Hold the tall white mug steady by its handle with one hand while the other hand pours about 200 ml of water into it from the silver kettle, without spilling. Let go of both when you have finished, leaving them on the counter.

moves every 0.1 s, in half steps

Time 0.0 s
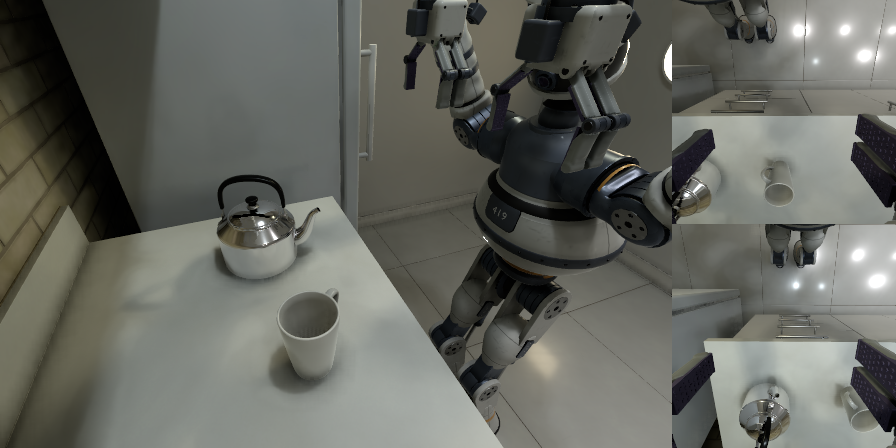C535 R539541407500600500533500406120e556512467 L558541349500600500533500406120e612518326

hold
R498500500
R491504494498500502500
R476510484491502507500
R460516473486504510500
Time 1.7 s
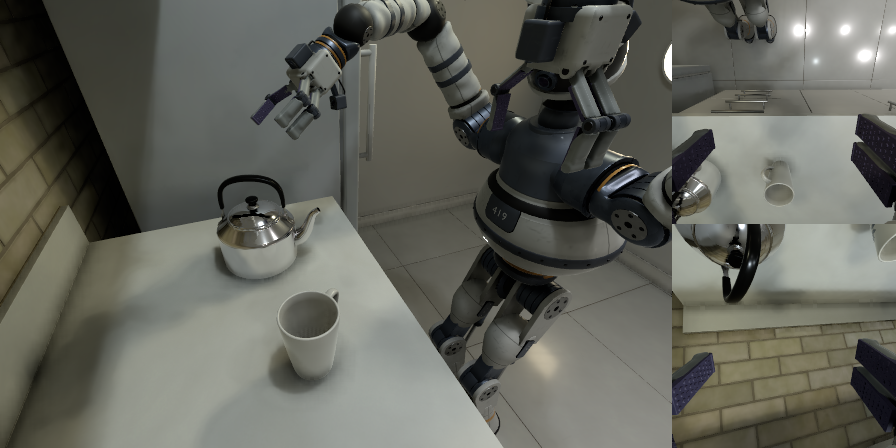C535 R468547391435553445557486419120e549516473 L558541349500600500533500406120e612518326

R419480521487474565500
R439480524491472563500
R462488524492472558500
R479494527493472552500
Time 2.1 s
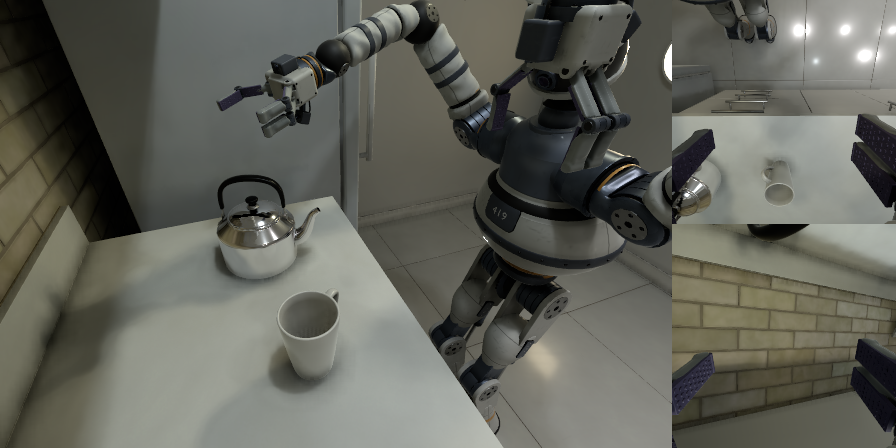C535 R457544395432522430572507431120e547518478 L558541349500600500533500406120e612518326

R495498528494472546500e496504512
R508498528495472540500e495506515
R516502525496474536500e492508513
R519508521497478528500e492508511
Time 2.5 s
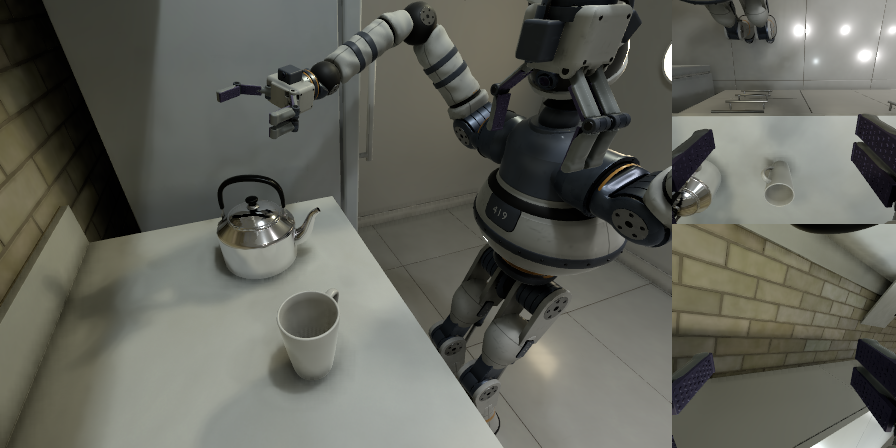C535 R459544400442504419579526445120e546519480 L558541349500600500533500406120e612517326

R519506519496482524500e494506509
R520502515497486518500e497504508
R516502513498488512500e498502502
Re498502502
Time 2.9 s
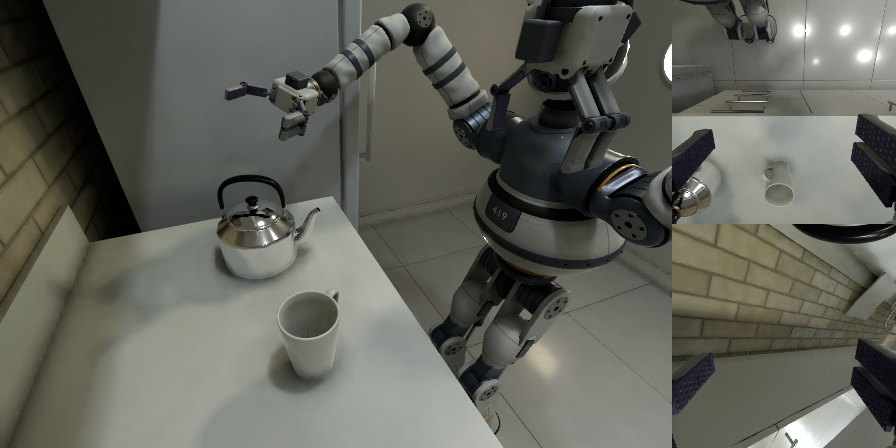C535 R462545403450497414581533452120e546520482 L558541349500600500533500406120e612518326

hold
R500500500
hold
hold
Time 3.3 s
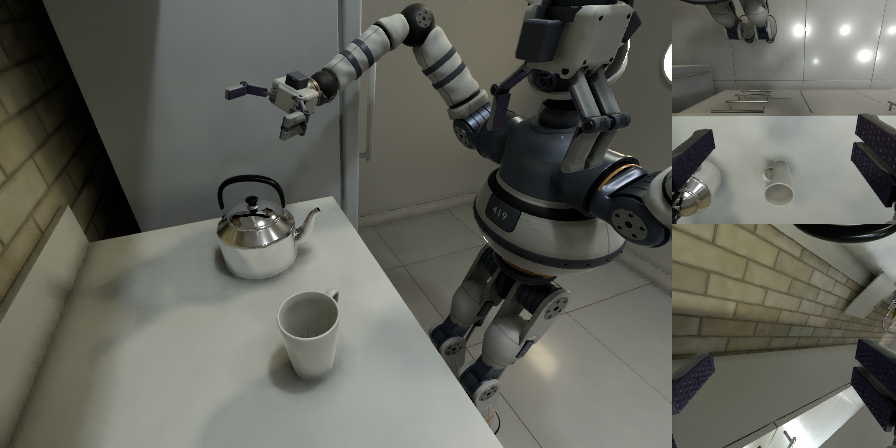C535 R462545403450496413581533452120e545520482 L558541349500600500533500406120e612517326

R500500500500500502474 L498502500500500500484
R500502500501500504500 L496506499502496502500
R500506502503500507460 L490514500503490505469
R500512502508500512460 L482528499507480509500
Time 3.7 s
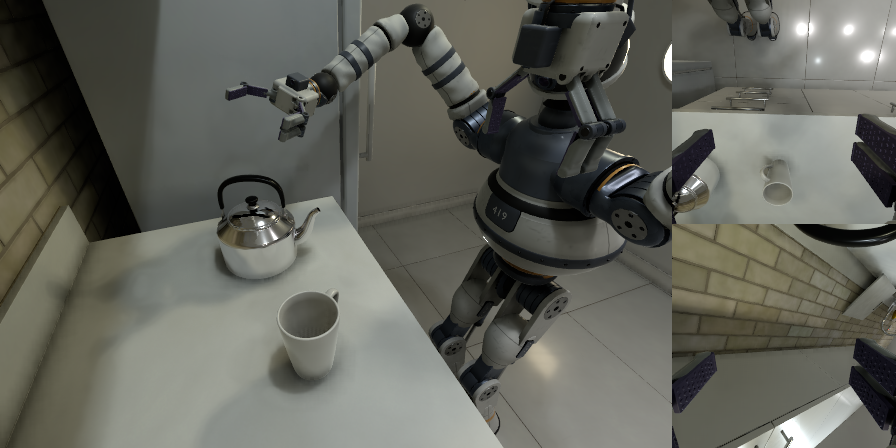C535 R462545403450496413580536452117e545520482 L557543349499600501535501407120e613518325

R500518502511498518460 L472540497510472516460
R498524502516498525460 L462552496513462520462e518526463
R497528504519498530460 L456562497516456523469e512538451
R497528506523498534460 L450566496520452524500e505550444
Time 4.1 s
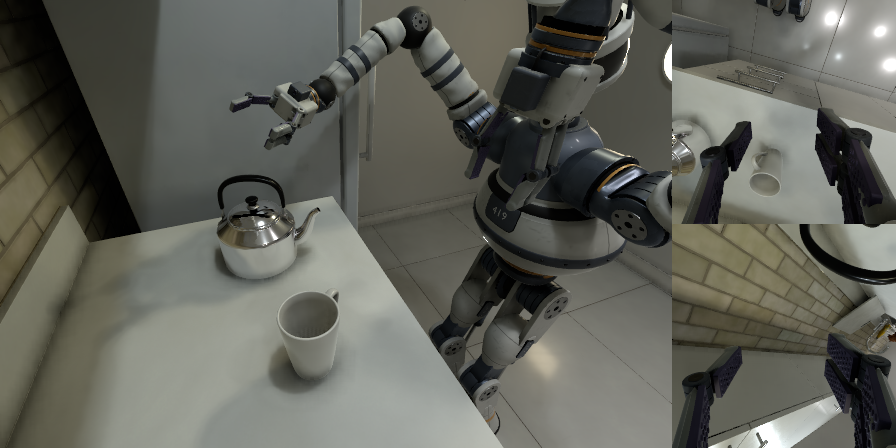C535 R462550404452497412573555459074e544521481 L550554348484598508558515420057e615522319

R497530506523498534460 L448566495524448526480e504560440
R497534506522498536467 L448566495526448525500e502566441
R497532504522496536500 L450562496528448525480e509562449
R499534506523496534500 L450558494531450523500
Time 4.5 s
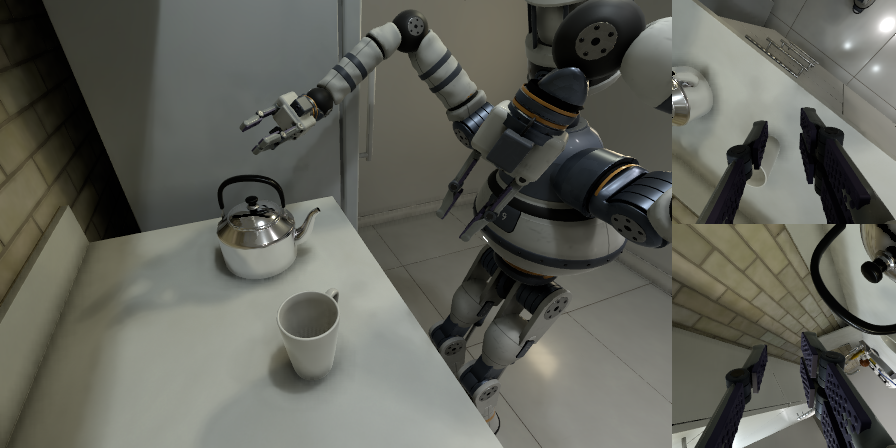C535 R461556405454499411560574468032e542523480 L541565348467593514575535444031e615534308

R499530506522496536500 L452554494535452522491
R499532506522496536500 L455552492537454520500
R497534506522496536500 L455550492539454521500
R497534504520496536500 L455546490541454519500
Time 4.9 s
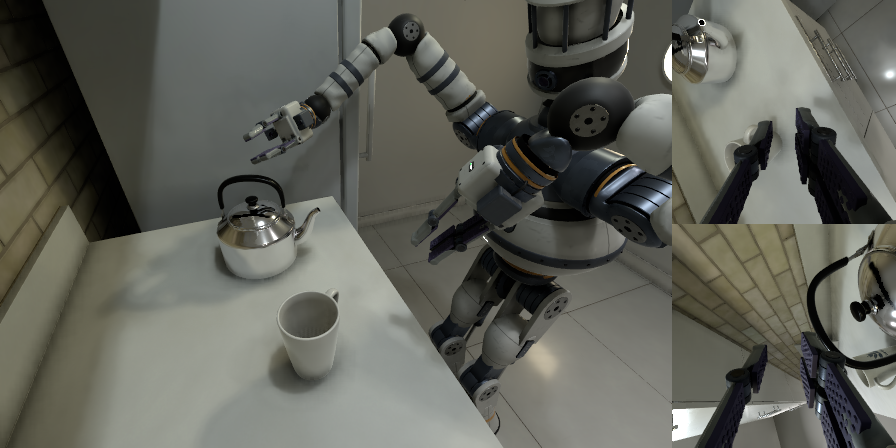C535 R461563406456502410537591484032e539524478 L531576346447582523581557485022e619542303

R497532504520496536500 L459544491544456517500
R497532506521496534500 L461542489546458518500
R497530506519496534500 L464540488548462516500
R499526506515496529500 L466536486548464516500e518554479
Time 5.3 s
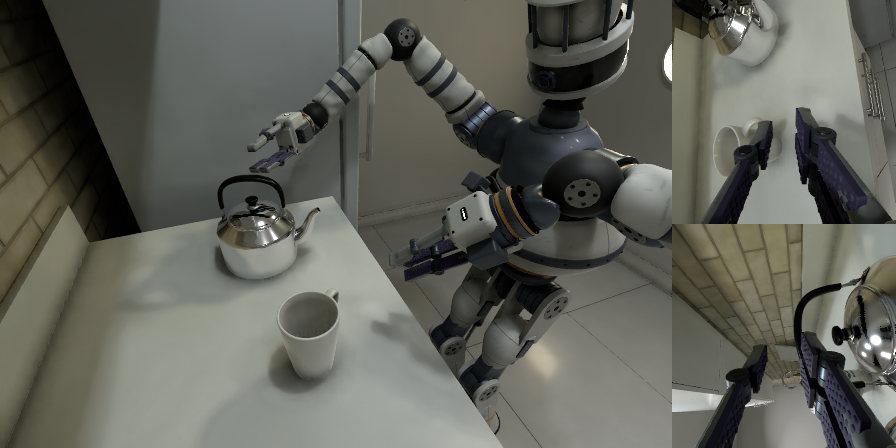C535 R460568407458504409518598496032e537527477 L524583345434569528575563520022e623549299

R499522504514498525500 L468534486550466515500e515550482
R499514504511498518500 L470532485552466515500e517548485
R500510502506498511500 L474530484555470513500
L477530482557472512500
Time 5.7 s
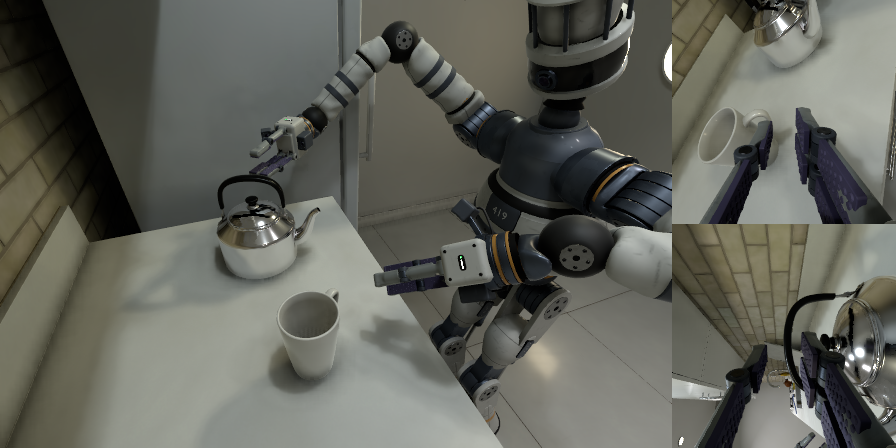C535 R460571408459505409504600503032e536528476 L518590342420550534559554560022e625558296

L479526482553476511500
R500500500500500500500 L486518487541482509500
L493512491527490507500e507532495
R500500500 L494508497519494505500e503546494
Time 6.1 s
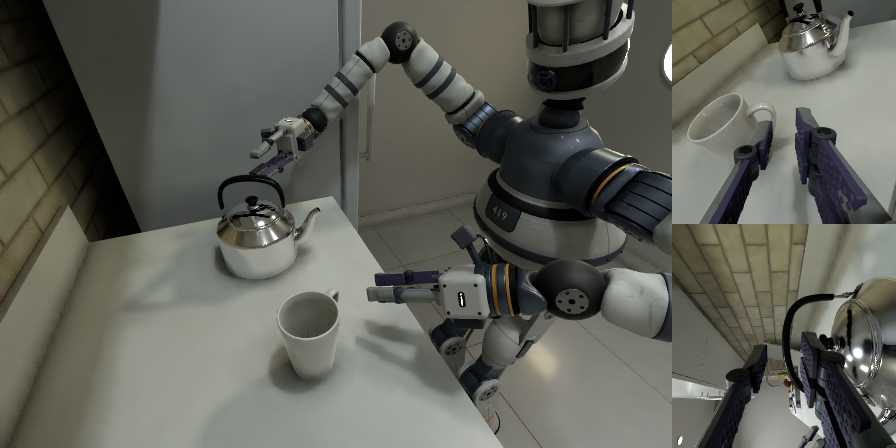C535 R460572408459505409504600503032e536528476 L515593340414536537550539577022e627565294

L495506495516496503500e505558493
L495508493514494502500e505566495
L495506493516494503500e505564497
L495506493515494505500e504564501
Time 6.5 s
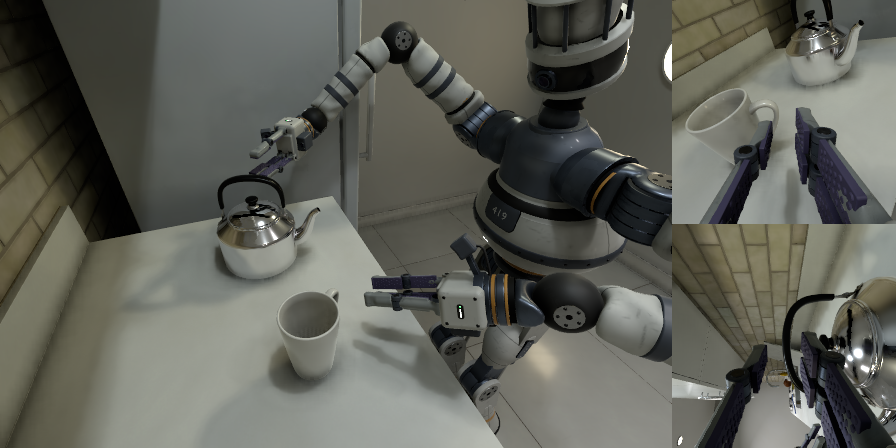C535 R460572408459505409504600503032e536528476 L514595339413532537547533582022e627576293

L495508491519494505500e506566503
L495508491521494506500e507570507
L496508489524494504500e509568510
L498506489522494504500e509554510
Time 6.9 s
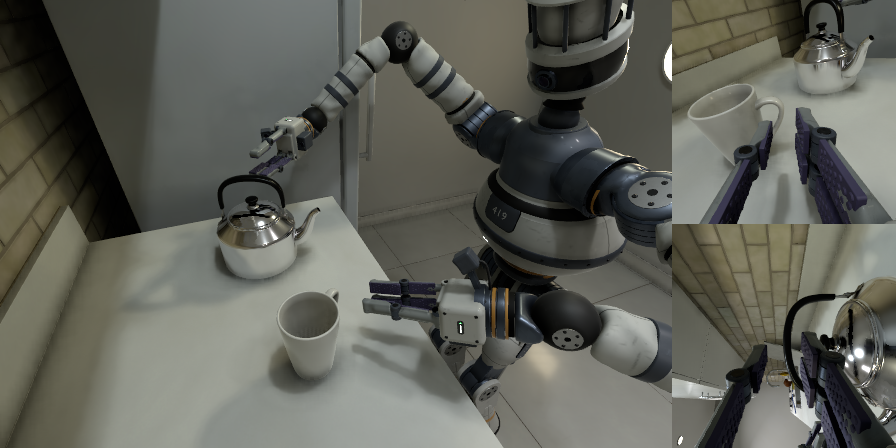C535 R460571408459505409504600503032e536528476 L513596337411524538543521588022e628589294

L497508491516494503500e507538507
Le503522505
L498498498504498503500
hold
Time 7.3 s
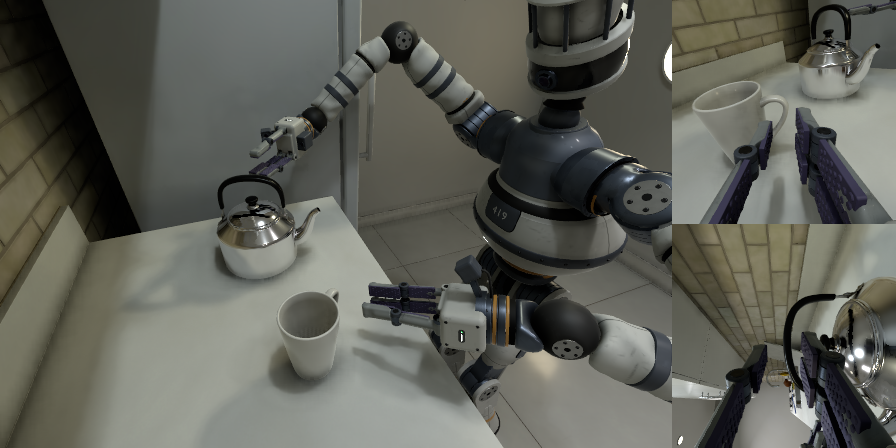C535 R460571408459505409504600503032e536528476 L513597336409521537540517590022e629594295

L500502500
hold
R499500496 L498502502
R496502489 L491504505
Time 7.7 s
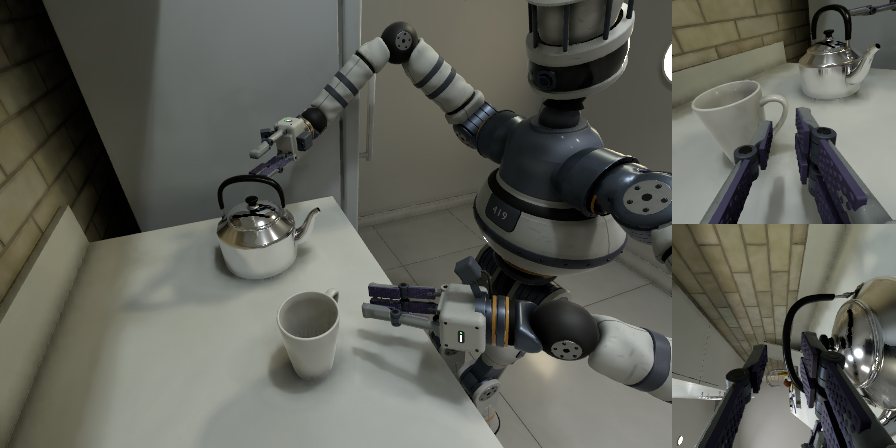C535 R460572407459505409504600503032e536528476 L513597337409521537540517590022e629594296

R491504478 L481508507500502500500
R486508465500502500500 L470512509e467510503
R481508456 L465514514500502500500
R478506450 L461514514
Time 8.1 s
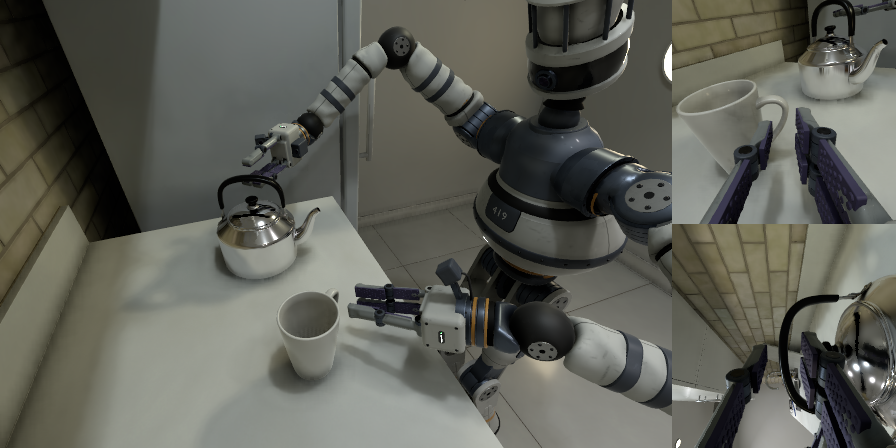C535 R457573401458505409504600503032e533530472 L507599339410521538542517589022e624597296

R480504452 L461512516500502500500
R481504458 L463510514
R485502469 L469508513
R489500478 L474506510
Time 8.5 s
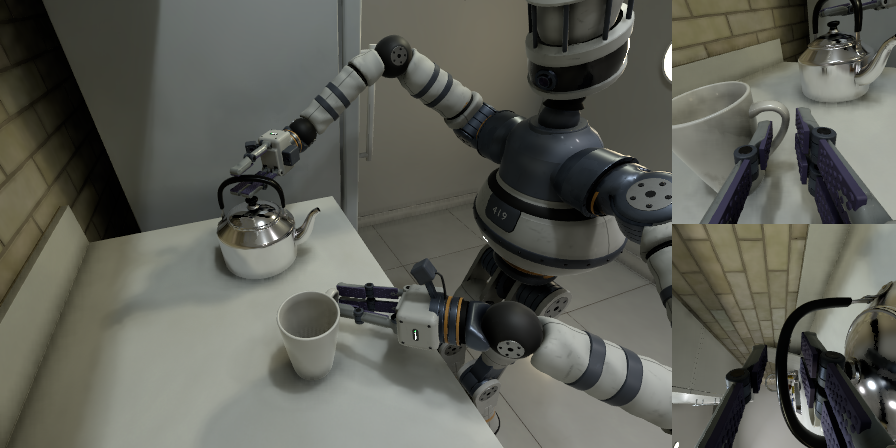C535 R454573393459505409504600503032e531534466 L500601342410521539543516589022e616601298

R496500487 L480504509
L487502506
L493502503
hold
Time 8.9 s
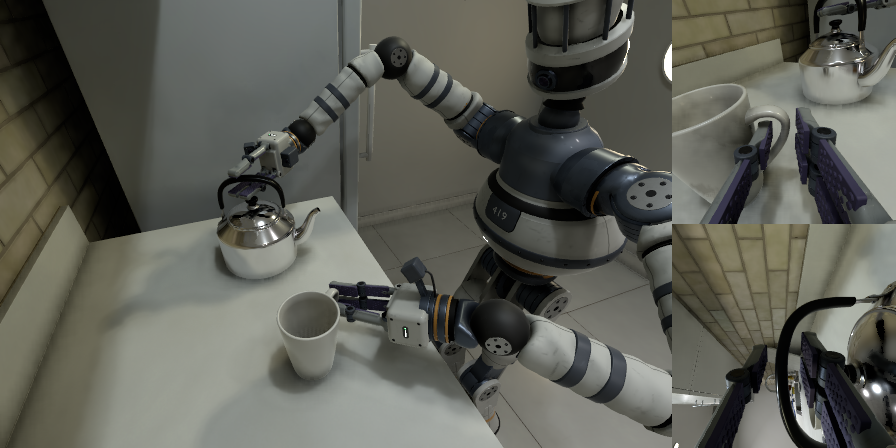C535 R453574392458505409504600503032e531534465 L498602343410521539542517589022e613602299

hold
R498500500500500500468 L500500500500500500486
hold
R500500500
hold
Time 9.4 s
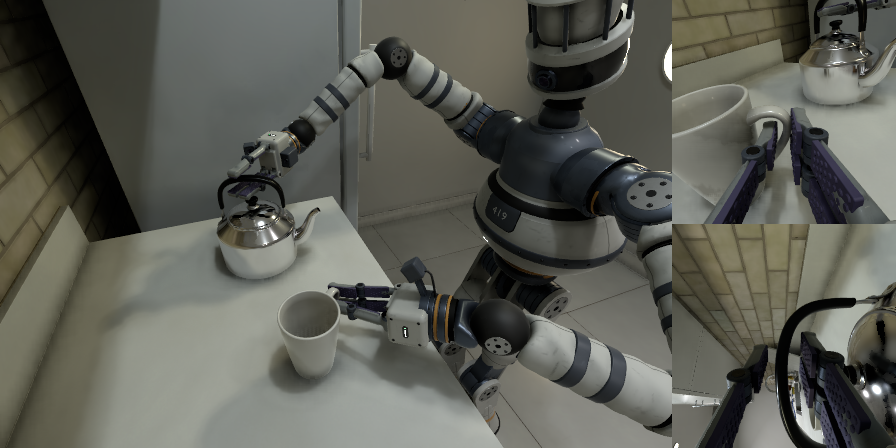C535 R453574392458505409504600503031e531535465 L498602343410520539542517589012e613602299

hold
hold
L500502500
hold
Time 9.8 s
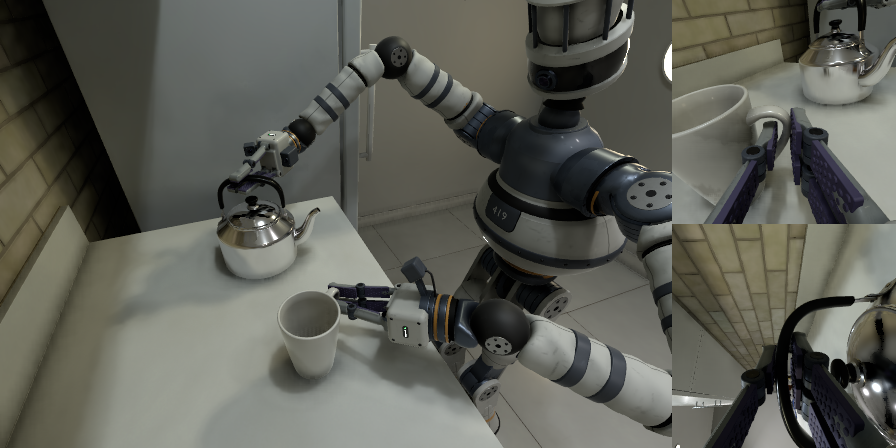C535 R453574392458506409506600503012e531534465 L498602343410520539542517589012e613602299

hold
R500496500
R500490500
R500478500
R498462500
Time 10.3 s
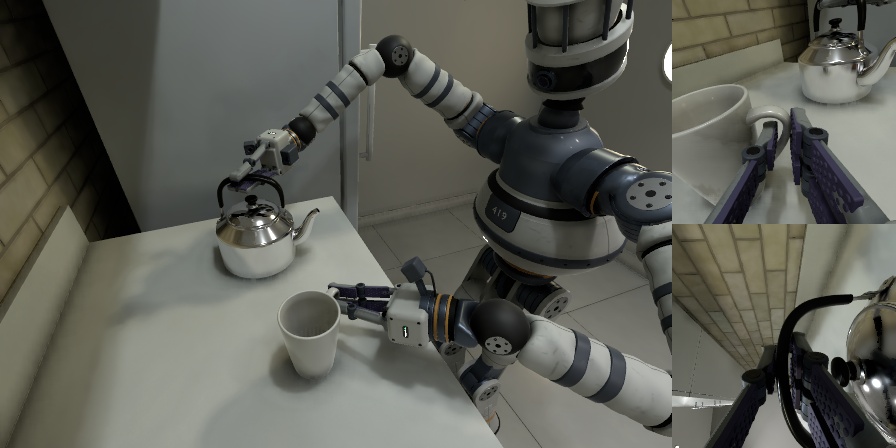C535 R454573392458506409506600504012e531534465 L498602343410520539542518589012e613602299

R498450500
R500446498
R502452498
R500464498
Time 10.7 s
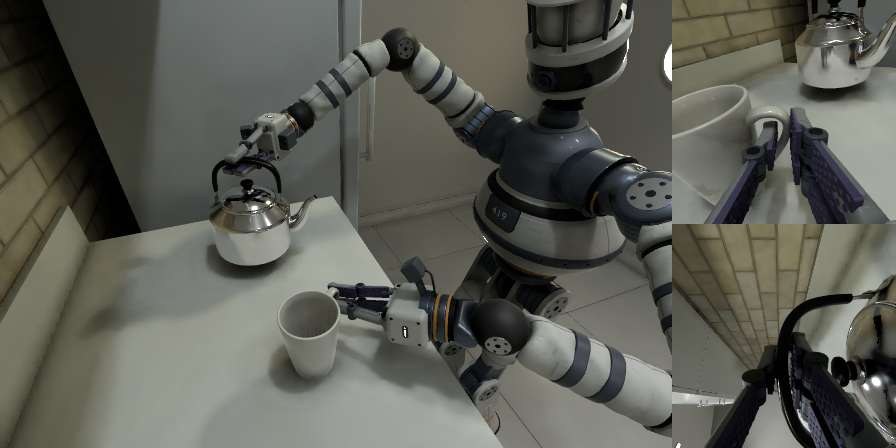C535 R453564392458505409504600504012e534530465 L498601343410520539542517589012e613602299

R500480500
hold
hold
hold
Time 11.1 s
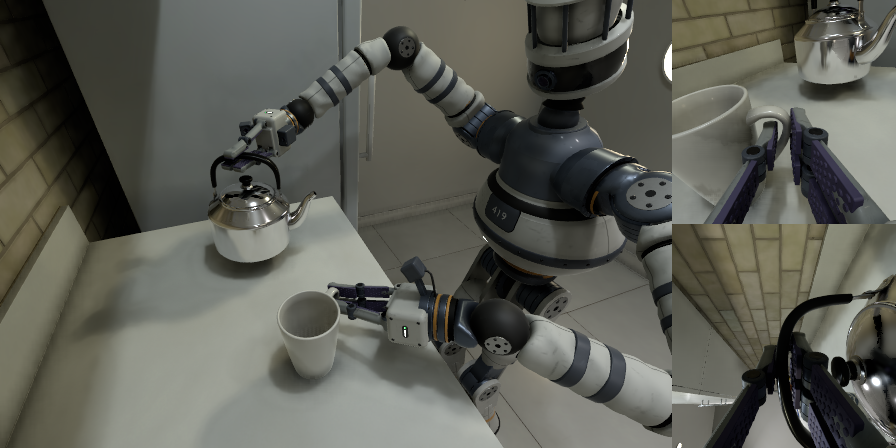C535 R453562392458505409504600504012e534529465 L498601343410520539542518589012e613602299

Re494504511
R502498500e489510541
R502498500e481522566
Re477534579
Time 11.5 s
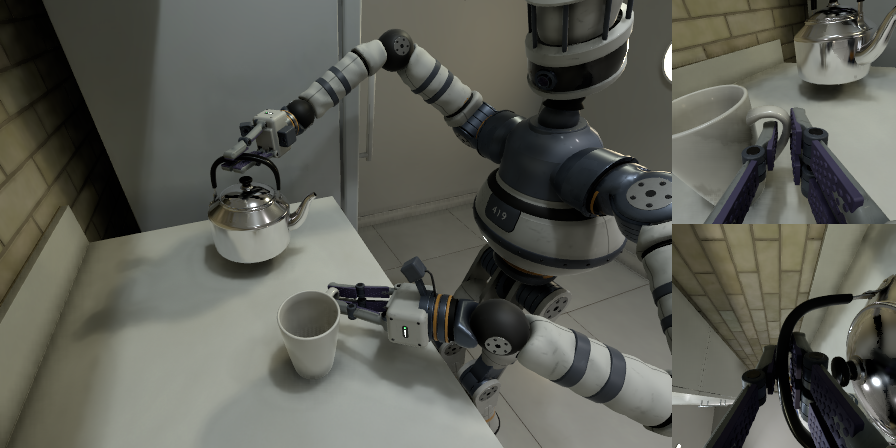C535 R453562392458505409504600504012e533531471 L498602343410520539542518589012e613602299

R502496500e475544577
Re476550569
Re478554559
Re482552550
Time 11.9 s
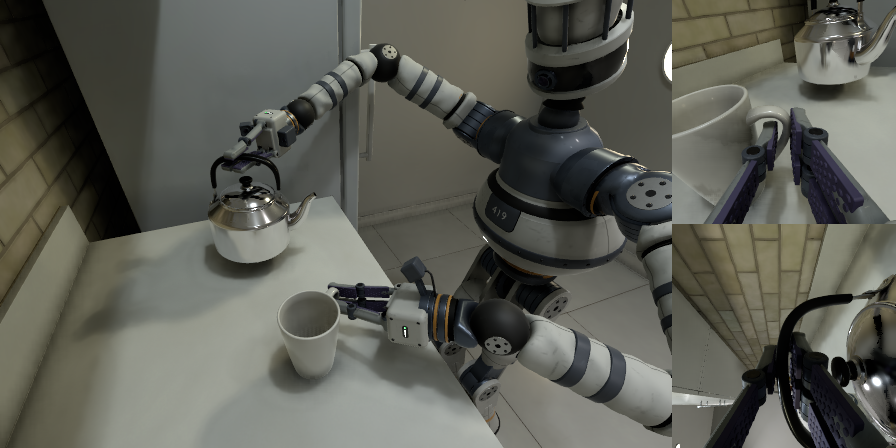C535 R453562392458505409504600504012e528540484 L498602343410520539542517589012e613602299

Re483554542
Re485550532
R498494502500500500500 L498500502500500500500
hold
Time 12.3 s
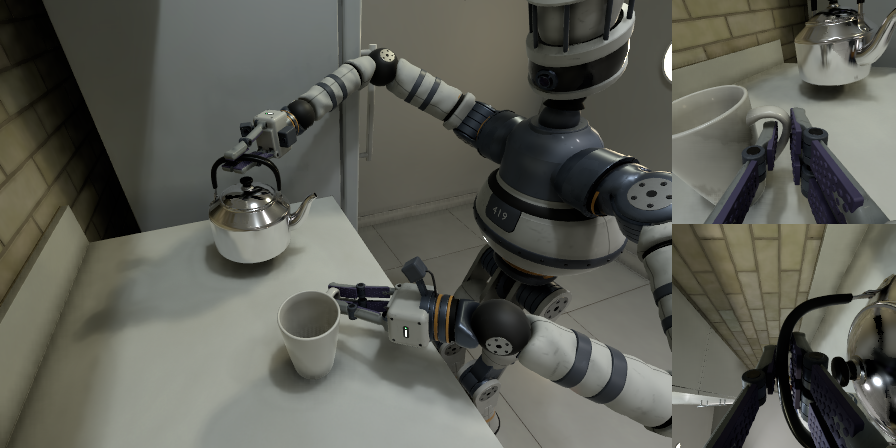C535 R453563392458505409504600504012e527543487 L498601342410520539542518589012e613602299

R500492502500500500500
hold
hold
R500496502 L500500500500500500500
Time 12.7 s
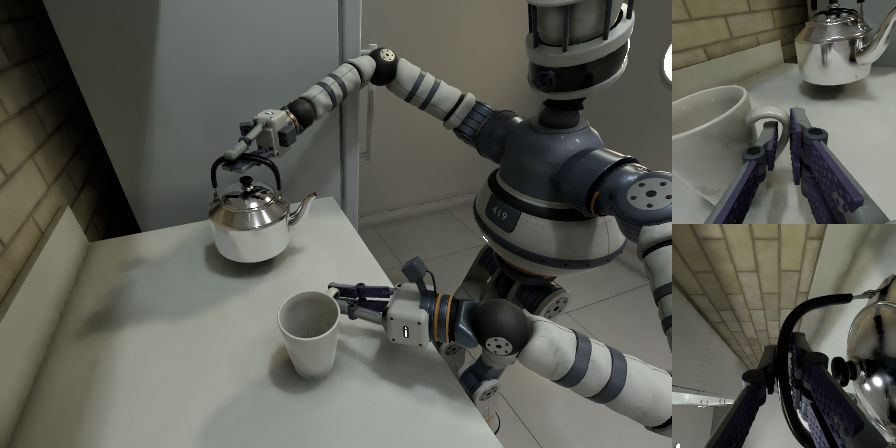C535 R453562392458505409504600504012e527543487 L498601342410520539542518589012e613602299

hold
hold
hold
hold
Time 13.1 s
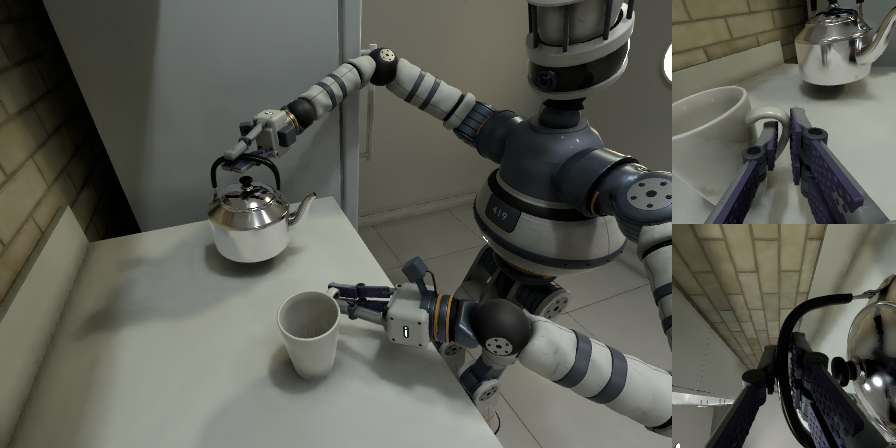C535 R453563392458505409504600504012e527543487 L498601342410520539542519589012e613602299

R499494496
R495490491
R493484481
R490480472
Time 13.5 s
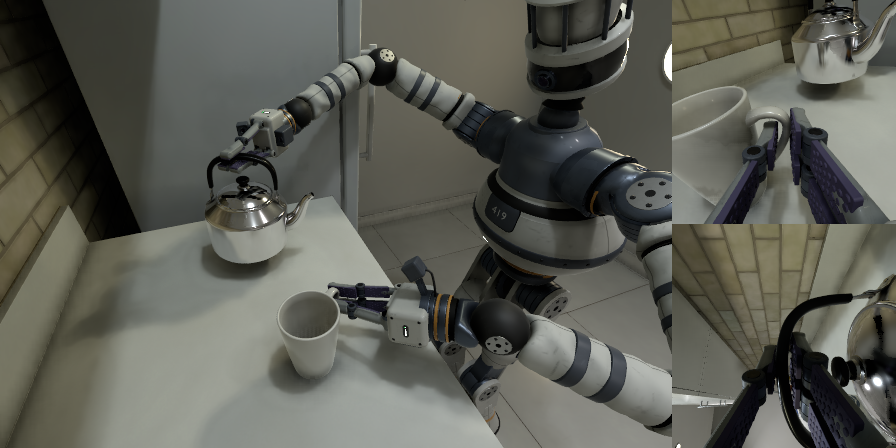C535 R452561390458505409504600504012e527543484 L498601342410520538542519589012e613602299

R486476461
R483476455
R487476447
R489478443
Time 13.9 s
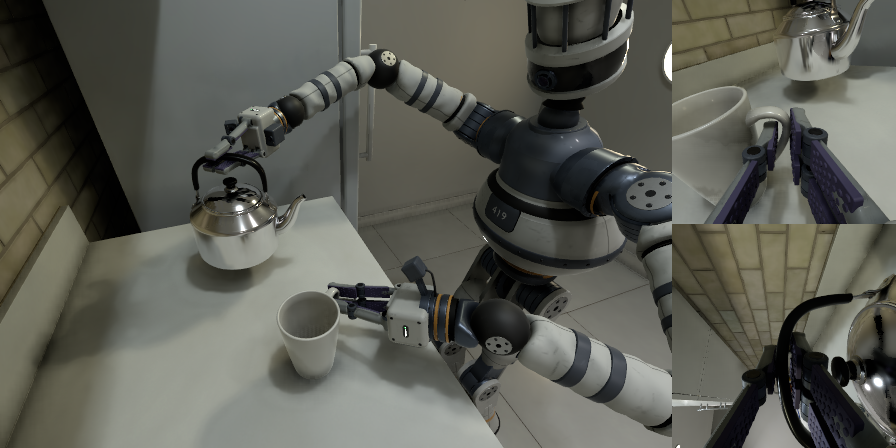C535 R449558381459505409504600504012e526542474 L498601342410520538542519589012e613602299

R493482442
R497484445
R500486451
R501488460
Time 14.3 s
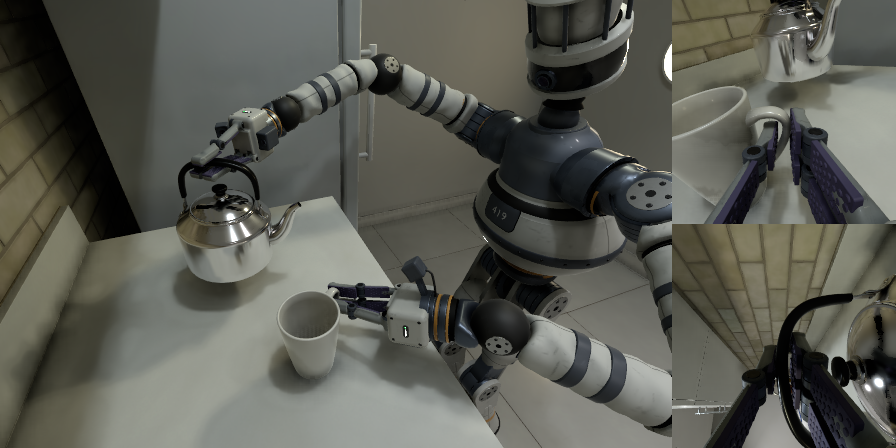C535 R448556371458505409504600504012e526543463 L498601342410520538542519589012e613602299

R501492472
R501494482
hold
R502496498
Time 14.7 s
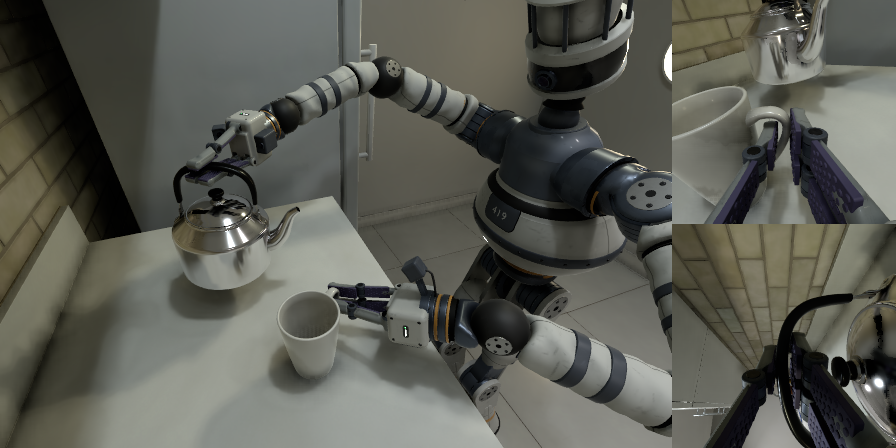C535 R448555367458505409504600504012e526544459 L498601342410520538542519589012e613602299

hold
hold
hold
R502494500500502500500
